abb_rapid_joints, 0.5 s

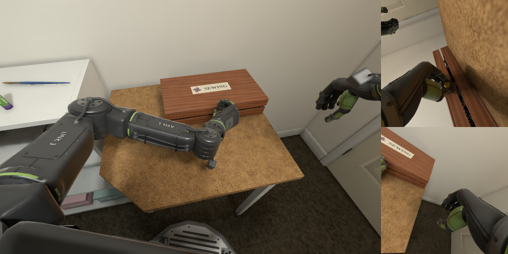R joints 102 75 -92 117 -106 68 -140, 472 -317 176, 1 0 -100, 100 9 1, 30, tips 15 24 125, 21 69 125, 4 69 125, -12 70 122, -28 71 109. L joints 70 18 -99 109 -7 -74 17, 529 -32 72, 87 32 -37, -35 94 -1, 4, tips 14 -35 124, 21 -60 127, 4 -47 123, -13 -48 122, -27 -50 109. Torso joints 332. Base. Head 9 52. Camera 96 9 514, 61 9 -78, 15 -99 0
T_ROB_R: MoveAbsJ [102.1,75.2,-91.8,117.0,-106.1,67.9,-139.5], vmax, fine, tool0;
T_ROB_R: g_MoveTo 30.1;
T_ROB_R: Set_thumb [14.7,24.1,124.5];
T_ROB_R: Set_index [21.2,69.4,125.3];
T_ROB_R: Set_middle [4.3,69.0,125.4];
T_ROB_R: Set_ring [-12.5,70.0,121.9];
T_ROB_R: Set_little [-27.8,71.4,109.4];
T_ROB_L: MoveAbsJ [70.2,17.7,-98.6,108.8,-7.3,-73.9,16.8], vmax, fine, tool0;
T_ROB_L: g_MoveTo 3.8;
T_ROB_L: Set_thumb [14.2,-35.0,124.2];
T_ROB_L: Set_index [20.8,-60.1,126.8];
T_ROB_L: Set_middle [4.2,-47.4,122.8];
T_ROB_L: Set_ring [-12.5,-47.8,121.8];
T_ROB_L: Set_little [-27.3,-50.4,109.4];
Set_torso [332.5];
Set_base [0.0,0.0,0.0];
Set_head [8.7,51.7];

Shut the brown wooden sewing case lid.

T_ROB_R: MoveAbsJ [102.1,75.1,-91.8,117.0,-106.1,67.9,-139.5], vmax, fine, tool0;
T_ROB_R: Set_thumb [14.7,24.0,124.5];
T_ROB_R: Set_index [21.1,69.2,125.3];
T_ROB_R: Set_middle [4.3,68.9,125.4];
T_ROB_R: Set_ring [-12.4,69.7,121.8];
T_ROB_R: Set_little [-27.8,71.5,109.4];
T_ROB_L: MoveAbsJ [69.4,17.6,-98.8,108.1,-8.0,-73.2,17.2], vmax, fine, tool0;
T_ROB_L: g_MoveTo 0.0;
T_ROB_L: Set_thumb [17.5,-50.6,119.0];
T_ROB_L: Set_index [20.1,-45.2,121.6];
T_ROB_L: Set_middle [4.0,-54.0,127.3];
T_ROB_L: Set_little [-27.2,-50.4,109.4];
